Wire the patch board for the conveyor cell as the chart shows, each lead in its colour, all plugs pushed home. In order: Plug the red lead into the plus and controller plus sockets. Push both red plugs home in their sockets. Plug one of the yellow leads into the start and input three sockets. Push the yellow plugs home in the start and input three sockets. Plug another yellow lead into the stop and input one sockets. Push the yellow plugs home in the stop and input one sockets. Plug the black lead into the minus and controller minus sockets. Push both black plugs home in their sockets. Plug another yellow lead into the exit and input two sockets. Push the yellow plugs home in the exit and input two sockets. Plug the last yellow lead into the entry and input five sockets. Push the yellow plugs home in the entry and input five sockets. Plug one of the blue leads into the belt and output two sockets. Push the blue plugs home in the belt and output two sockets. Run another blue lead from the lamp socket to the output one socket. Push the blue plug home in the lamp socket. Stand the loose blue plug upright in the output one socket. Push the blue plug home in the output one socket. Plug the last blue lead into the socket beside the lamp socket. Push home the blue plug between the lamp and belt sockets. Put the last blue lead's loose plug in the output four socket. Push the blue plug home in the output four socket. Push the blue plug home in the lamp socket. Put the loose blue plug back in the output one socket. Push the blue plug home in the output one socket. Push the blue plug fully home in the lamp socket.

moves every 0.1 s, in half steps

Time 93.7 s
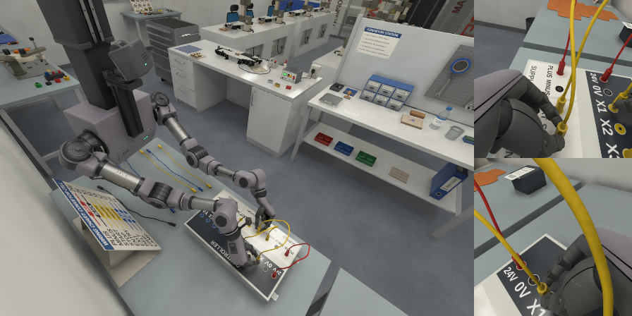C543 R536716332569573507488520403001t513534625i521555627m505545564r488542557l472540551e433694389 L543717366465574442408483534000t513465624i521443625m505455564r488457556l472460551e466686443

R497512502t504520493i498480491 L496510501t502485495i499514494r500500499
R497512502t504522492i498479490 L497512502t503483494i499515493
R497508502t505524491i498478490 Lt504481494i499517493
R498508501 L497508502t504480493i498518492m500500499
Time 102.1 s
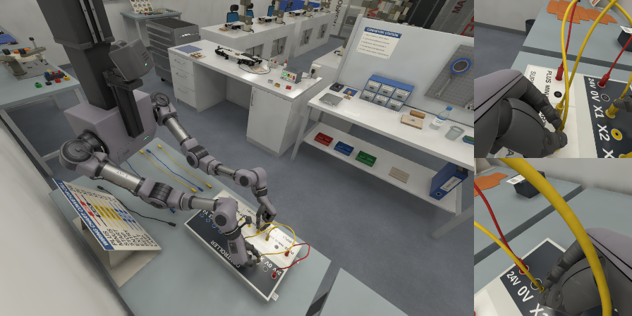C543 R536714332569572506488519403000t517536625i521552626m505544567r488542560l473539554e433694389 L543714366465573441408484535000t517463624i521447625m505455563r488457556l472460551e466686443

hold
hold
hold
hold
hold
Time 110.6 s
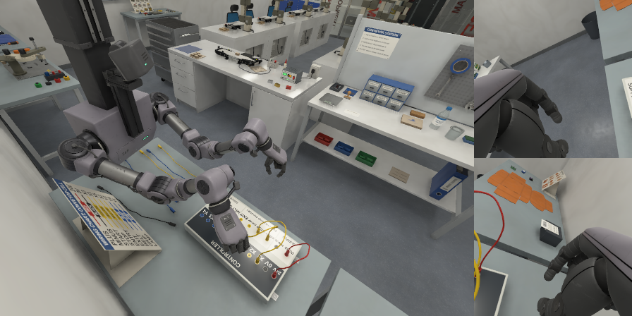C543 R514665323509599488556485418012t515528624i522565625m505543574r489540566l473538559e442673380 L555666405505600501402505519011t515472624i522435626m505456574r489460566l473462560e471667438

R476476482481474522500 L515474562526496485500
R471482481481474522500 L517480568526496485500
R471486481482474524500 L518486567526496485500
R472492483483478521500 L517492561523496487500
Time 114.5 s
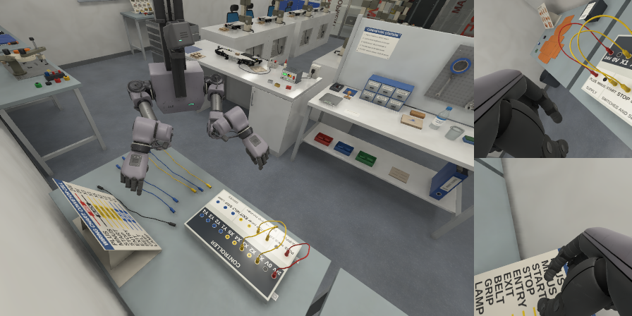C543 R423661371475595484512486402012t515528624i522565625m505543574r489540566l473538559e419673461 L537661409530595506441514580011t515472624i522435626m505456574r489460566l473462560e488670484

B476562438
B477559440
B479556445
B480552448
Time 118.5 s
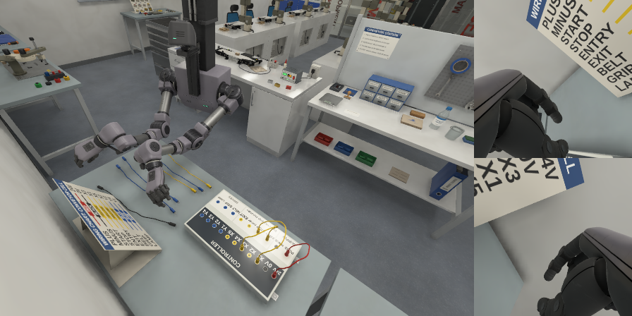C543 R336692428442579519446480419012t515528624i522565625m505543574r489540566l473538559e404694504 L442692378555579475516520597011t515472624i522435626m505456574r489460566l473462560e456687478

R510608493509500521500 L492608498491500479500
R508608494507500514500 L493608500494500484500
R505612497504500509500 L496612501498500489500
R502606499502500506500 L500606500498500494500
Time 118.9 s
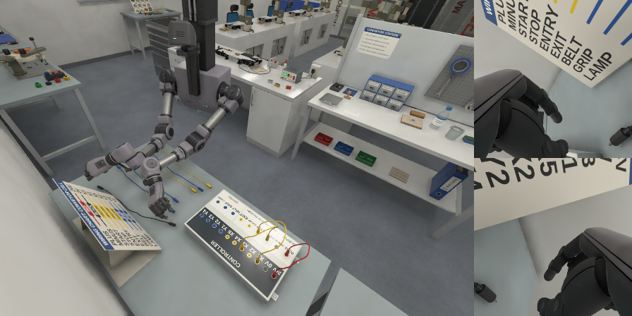C543 R338713427434571523448478417012t515528624i522565625m505543574r489540566l473538559e406701510 L441714378564571472518522596011t515472624i522435626m505456574r489460566l473462560e458694481

R500594500 L500592500
R500572500 L500572500
R500552500 L499550498
R500536500 L499536498
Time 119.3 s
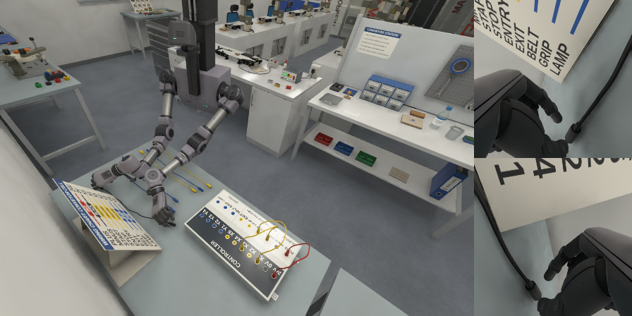C543 R338729427433570524448478417012t515528624i522565625m505543574r489540566l473538559e405705513 L441729378565570472518522596011t515472624i522435626m505456574r489460566l473462560e460696481

R500522500 L500524500
R500516500 L500518500
hold
R498508501
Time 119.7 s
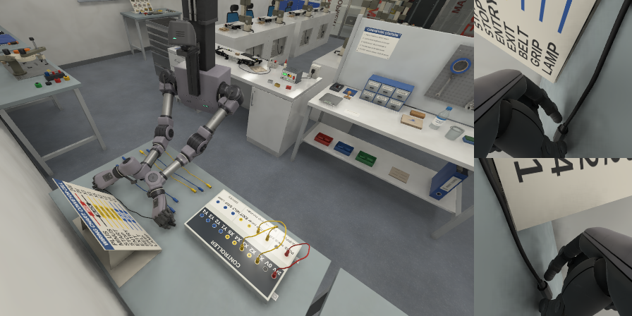C543 R338732427433570523448478417012t513528624i522565625m505543574r489540566l473538559e405705513 L440733378565570471518522596011t513472624i522435626m505456574r489460566l473462560e460695480

Rt503500501 Lt503500501
hold
Rt503502500 Lt503499501i500503500
Rt503505500i500497500 Lt502495500i499506500
Rt503506500 Lt502493500i499506500
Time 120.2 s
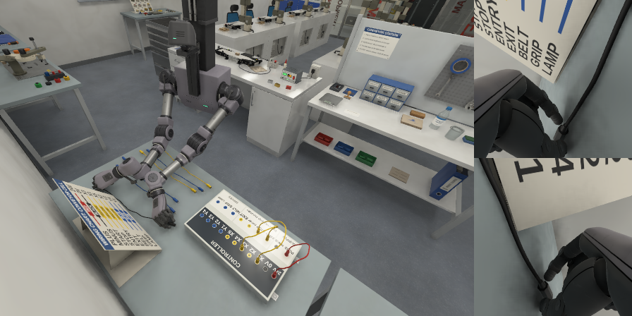C543 R338733427433570523448478417009t512530624i522564625m505543574r489540566l473538559e405705513 L440733378565570472518522596008t513471625i522439626m505456574r489460566l473462560e460695480

Ri500497500 Lt502493500i499507500
Rt503505500i500496500 Lt502494500i499507500
Rt503505500
Rt503505500i500496500 Lt502496499i500504498m500500499l500500499
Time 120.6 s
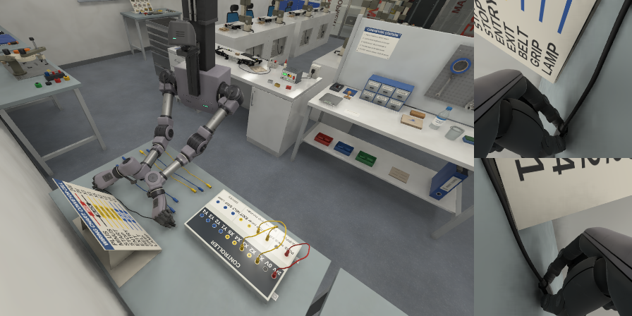C543 R338733427433570523448478417003t513534625i522560625m505543574r489540566l473538559e405705513 L440733378565570471518522596002t513467625i521443627m505456574r489460566l473462560e460695480

Rt502506500i499496500 Li500503498m500500498r500500499
Rt503503499i500499499m500500499 Lr500500498l500500498
Ri500499499m500500498r500500499l500500499 Lm500500498
Rr500500498
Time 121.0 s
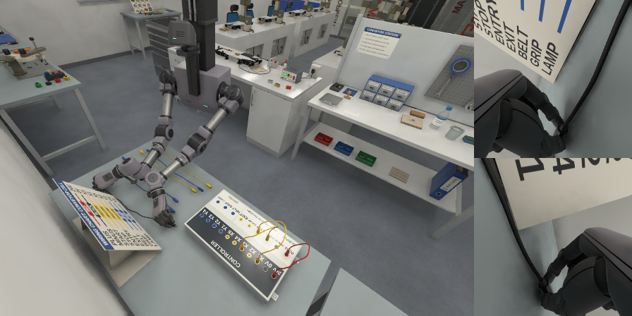C543 R338733427433570523448478417002t513535624i522560625m505543573r489540565l473538559e405705513 L440733378565570471518522596002t513467625i521443626m505456572r489460564l473462558e460695480

Rm500500498
hold
hold
R501496502501500497500t502506499i499495499m500500499r500500499l500500499 L502496503501500502500t502493498i499507498r500500499
R501488502500498493500t503510497i499490497m500500497r500500497l500500497 L504488507502500506500t503488496i499511495m500500497r500500497l500500498
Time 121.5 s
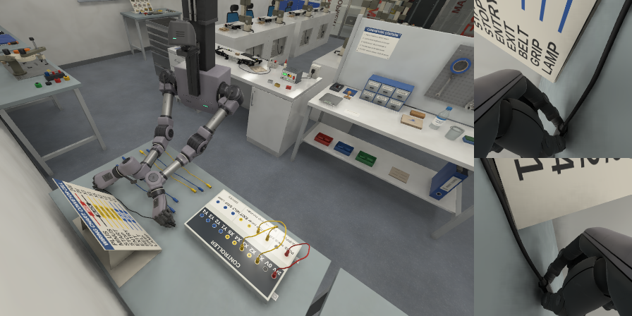C543 R338733427433571523448478417001t513536624i522560625m505543572r489540564l473538558e405705513 L441733378565571472518522596002t513466625i521443626m505456571r489460564l473462558e460696481

R501476502497496485500i499491497 L507476510504500514500t502489497i499511496
R501468502496496479500t501505499i499495498m500500497r500500497 L508468509506498520500t502493498i500507497m500500497r500500497l500500498
R503460501496494472500t501503499m500500497r500501497l500501498 L511460509509498528500t502492498i499508498m500500497r500500497l500500498
R507454500497492466500t501504499 L513454513511498531500t502491498i499509497m500500497l500500498
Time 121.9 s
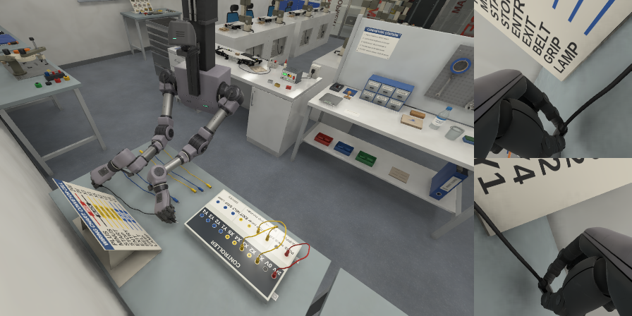C543 R339726427445582519448485416001t513535624i521559625m505544567r488541559l473538555e405704513 L442726380552582476514520597001t513466624i521443626m505456567r489460559l473462555e461700484

R511452498495492465500t502506498i500494498m500501498l500501498 L514454514512498533500t502490497i499511496m500500497r500499498l500499498
R515452497494492463500t502508498i500493498m500501498r500501498l500501498 L514452514512498535500t503489496i499512495m500500497r500499498l500499498
R518452495494492463500t502509497i500492497m500501498 L516452513512498535500t503488496m500499498l500499498
R522452493496492462500t501510497i499491497m500500498r500501498l500501498 L518452512513498534500m500499498r500499498
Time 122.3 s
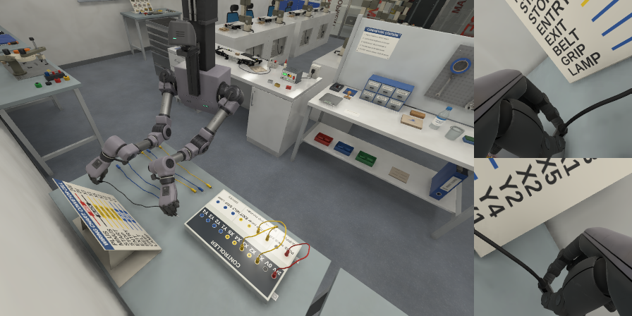C543 R343717426467594512451495413000t513536624i521559625m505545565r488542557l472539552e403701510 L445717384530594484509514599001t513466624i521444626m505456564r488459557l473461552e462702485

R527454489496492462500t502510497i499490497m500500498 L519454511512496533500l500499499
R531454489494492463500r500501499l500501499 L519454511512498533500
R537454487494492463500i499490496 L522456512512498535500
R540456485495492465500 L522456512512498535500
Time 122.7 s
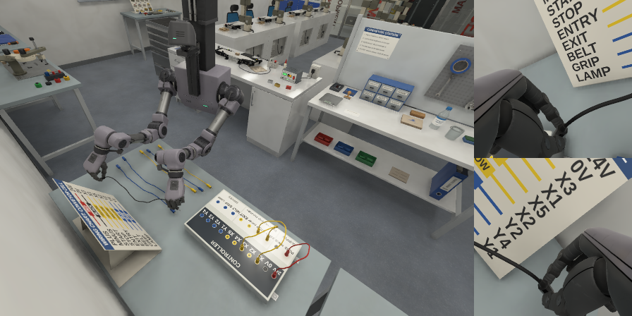C543 R351708424492599508456504410000t512536624i521558625m505545563r488543556l472540551e398695506 L448708386506599492505508600001t512466624i521444626m505455563r488458556l472461551e466702481

R545456482495492465500 L524456510513498534500
R550456478494492463500 L523456509512498533500
R557456477494492463500 L526456509512498533500
R561456476496490462500 L526456509512498535500
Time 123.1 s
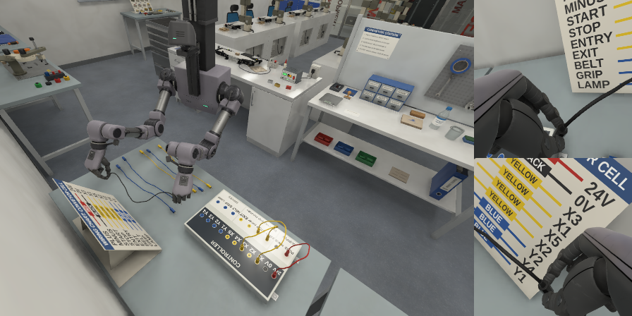C543 R362699419517598504463511408000t512536624i521558625m505545563r488543556l472540551e395688502 L452699389483599500502500600001t512466624i521444626m505455563r488458556l472461551e474702476

R569456473496490462500 L528456510513498537500t503489497i499510496r500499500l500499499
R572456471494492463500 L529458507512498535500t503488497i499511496
R579458467494492463500t503508498i499493498 L531458506513498534500
R580460465494492463500t503509497i499491497 L531460506513498534500
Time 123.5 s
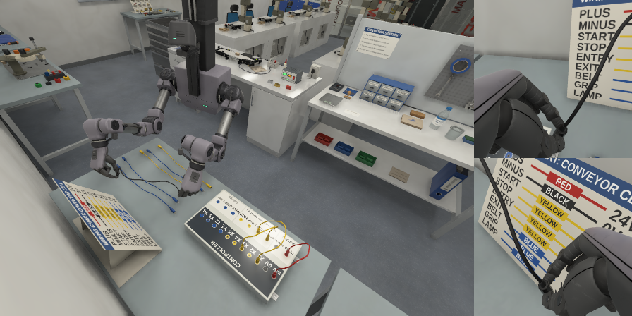C543 R379690413542591503473516405000t512536624i521558625m505545563r488543556l472540551e395682499 L456690391459591508502492600001t512465624i521444626m505455563r488457556l472460550e486701469

R586460464494492463500t503510497 L532460508512498535500t503489497i499510496
R588462463494492466500i499489496 L531462506511498534500t504488496i499512495
R589466464495494467500t503510497 L531464506511498531500
R585468465496494469500 L528466505510498529500
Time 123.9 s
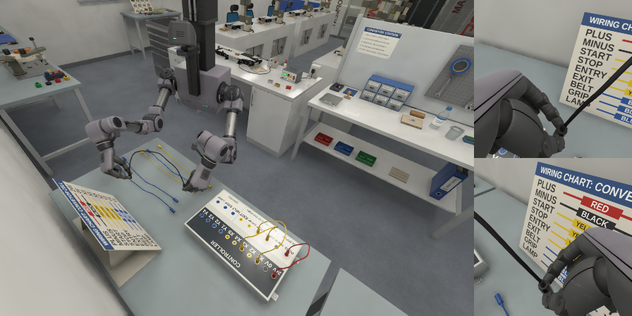C543 R395683406560580503481518403000t512537624i521558625m505545563r488543556l472540551e398676496 L461683392442580513503486599001t512465624i521444626m505455563r488457556l472460550e502701465

R573472468497494473500 L524474503509500525500i499511496
R557480477497496481500 L518480502506500520500
R528490488 L510490501t503490497i499509496
R511496495t503508498i499491497 Lt503494499i500507498l500500501
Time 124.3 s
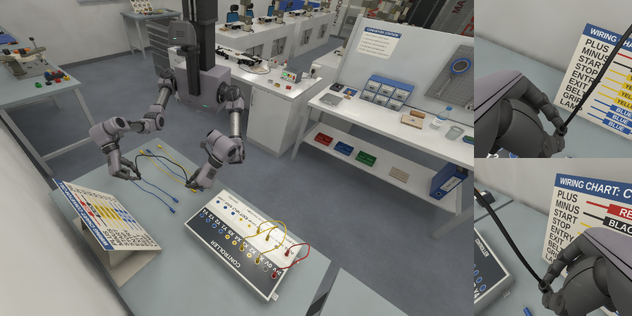C543 R408678401570571504487518403000t512537624i521558625m505545563r488543556l472540551e400672495 L464678393432571516505482598001t513465624i521443626m505455563r488457556l472460550e514700464

Rt503505499i500495498 L498500501501500502500t503495499i500505498m500500502r500501501l500501502
Rt503504499i500496498m500500501r500499501l500499501 Lm500501503r500501502
Ri500496499m500500502r500499502l500499502 Lr500501503l500501502
Rt502505499m500500503 L502500499m500500502
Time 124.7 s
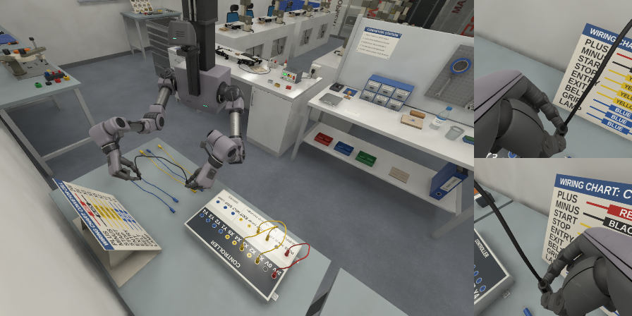C543 R408678401570571503487518403001t514536624i522559625m505545564r488542557l472539552e401672494 L464678393431571517505482598001t514466625i521443626m505456566r488458558l472461553e514700464

Rr500499502
hold
L502500499
hold
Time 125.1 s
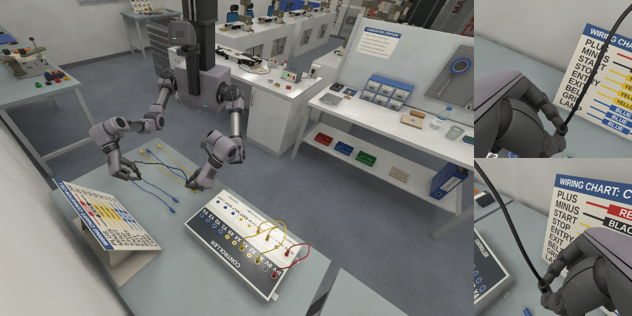C543 R408678401570571503487518403001t514536624i521559626m505545566r488541559l472539553e401672494 L465678393431571517505482598002t514466625i521443626m505456566r488458559l472461553e515700464

hold
hold
Lt501494498
hold
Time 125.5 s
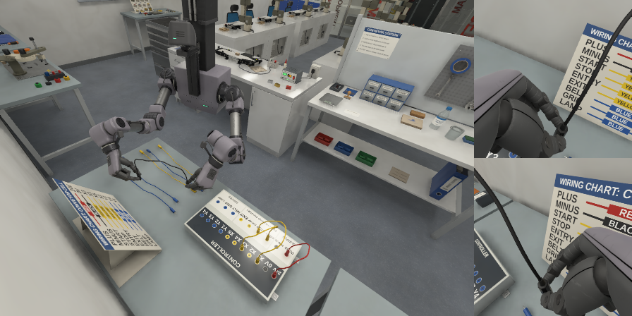C543 R408678401570571503487518403001t514536624i521559626m505545566r488541559l472539553e401672495 L465678393431571517505482598002t514466624i521443626m505456566r488458559l472461553e515700464

hold
Rt500504499m500499501l500500501
B501499501
B504497506
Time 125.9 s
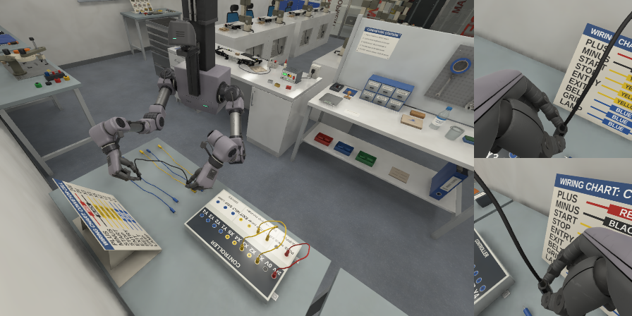C543 R408678401570571504487518403001t513536624i521559625m505544567r488541559l472539554e401672494 L465678393431571516505482598002t513466624i521443626m505456566r488458559l472461553e515700464

B509493515
B515488524
B521482533
B527478542
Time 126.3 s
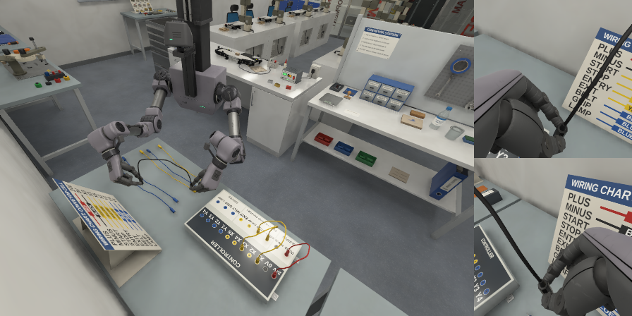C543 R412678393570571509494518402001t512536624i521559625m505544567r488541559l472539554e399672487 L470678390430571511497482598002t513466624i521443626m505456566r488458559l472461553e515700464

B532475549
B538472558
B543469564
B547466570
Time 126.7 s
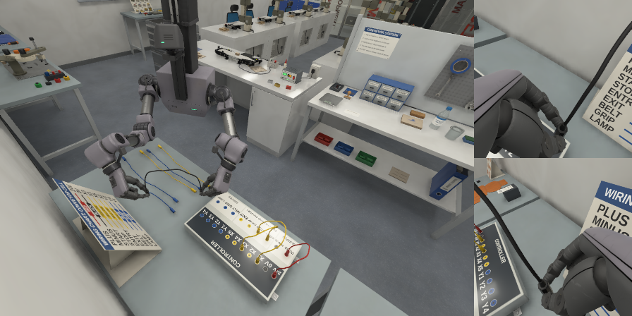C543 R425678377567571520511518402001t512536624i521559625m505544567r488541559l472539554e395672469 L482678383429571499481482596002t513466624i521443626m505456566r488458559l472461553e514700464

B550463575
B552462578
B555460583
B556460585
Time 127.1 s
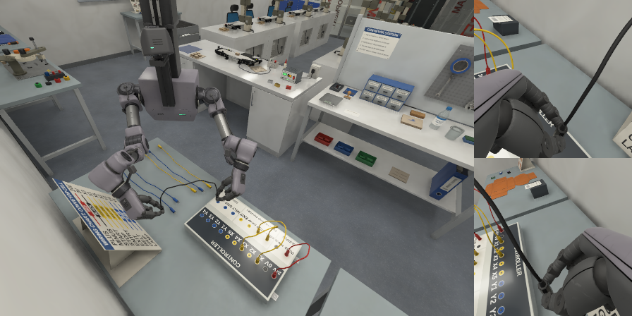C543 R445678359561571535533518407001t512536624i521559625m505544567r488541559l472539554e396672442 L500678378431571483459482590002t513466624i521443626m505456566r488458559l472461553e512700464

B558458587
Lt500494498 B557459585
Lt500494499 B559458587
Li500506498 B557460585
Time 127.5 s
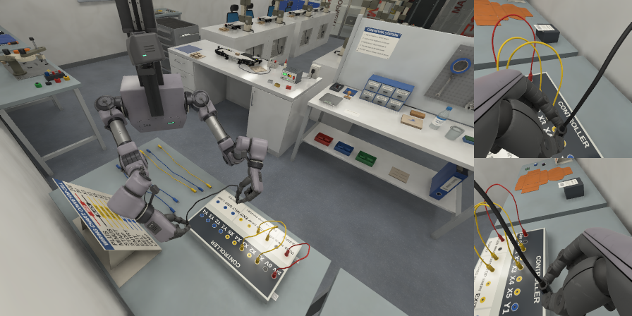C543 R472678344550571549555518418001t512536624i521559625m505544567r488541559l472539554e403672413 L519678376437570467439482577001t512466624i521443626m505456566r488458559l472461553e511700463

Lt502495499 B555461582
B553461581
B550463575
Lt502493498i499507498 B546466569
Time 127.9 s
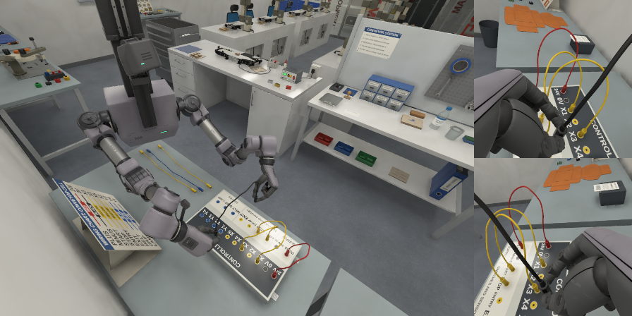C543 R498678338538571559571518432001t512536624i521559625m505544567r488541559l472539554e416672389 L538678379446570454423482561001t512466624i521443626m505456566r488458559l472461553e509700462

Lt502494499i500505499 B543468565
B538472558
Li500506498 B532475550
Rt502504499 B527479543
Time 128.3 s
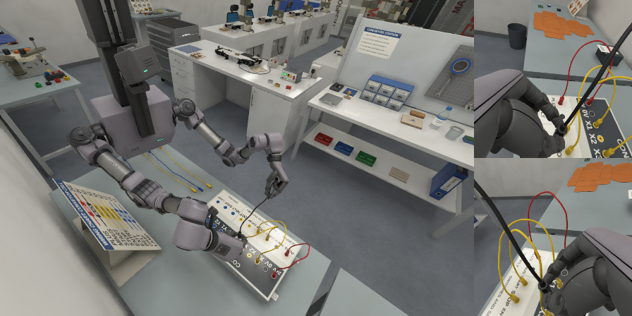C543 R518678337528571565581518445001t512536624i521559625m505544567r488541559l472539554e430672373 L550678384455571446414482548001t512466625i521443626m505456566r488458559l472461553e509700461

B521483533
B517487525
B511491517
Rt503506498
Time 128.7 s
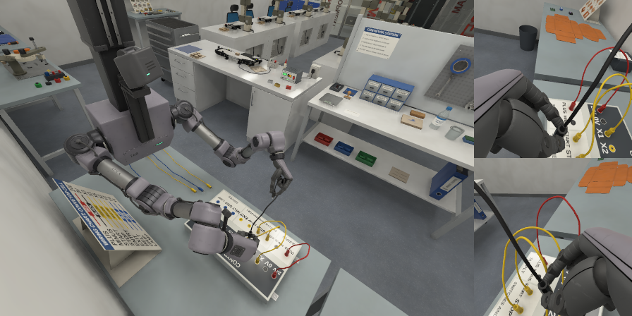C543 R526678337524571566585518450001t513535624i521559625m505544567r488541559l472539554e436672367 L555678386458571443411482542001t512466625i521443626m505456566r488458559l472461553e509700461

hold
hold
hold
hold
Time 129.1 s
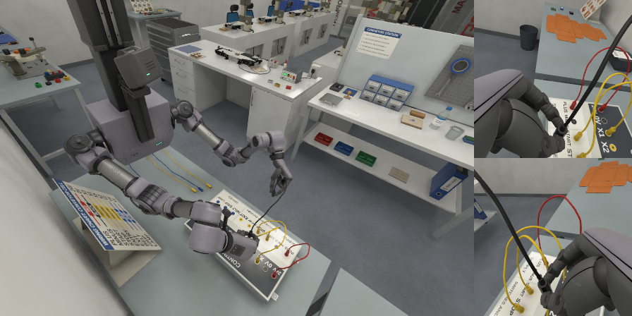C543 R526678337524571566585518450001t514536624i521559626m505544567r488541559l472539554e437672367 L555678387458571443411482542001t512466625i521443626m505456566r488458559l472461553e509700461

hold
hold
hold
L511512498500496500500t502493498
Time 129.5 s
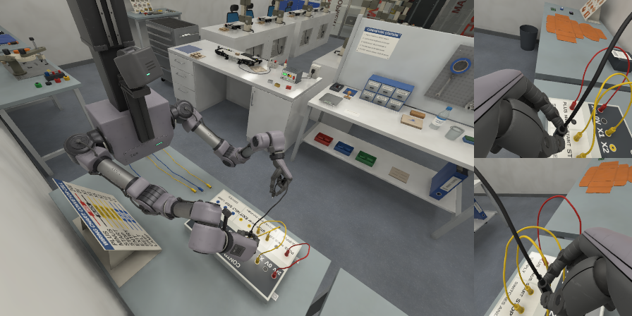C543 R526678337524571566585518450001t514536624i522559626m505544567r488541559l472539554e437672367 L555678387458571443411482542001t512466625i521443626m505456566r488458559l472461553e509700461

L521524496500490500500t502492498i499507498
L524534486500480500500m500500499r500500499
L524538474501470502500i499508497l500500499
L520540462503464501500m500500498
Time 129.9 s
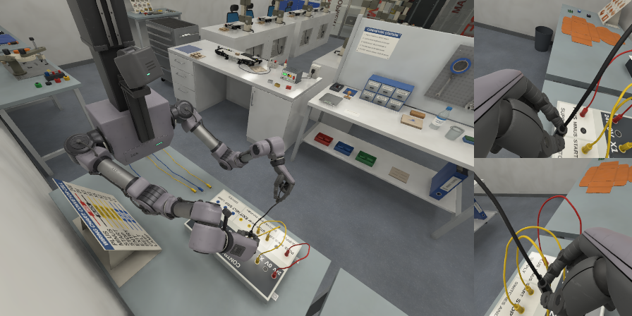C543 R526678337524571566585518450001t514536624i521559626m505544567r488541559l472539554e437672367 L560685383467571437406481528001t512465625i521443626m505456566r488458558l472461553e505703457

L520540455503462501500t502490497i499510496r500499498
L518540452502462499500t503488496i499511495m500500498l500499499
L516540448502464499500t503487496i499513495
L509540446500464500500t504486495i499514494l500499499
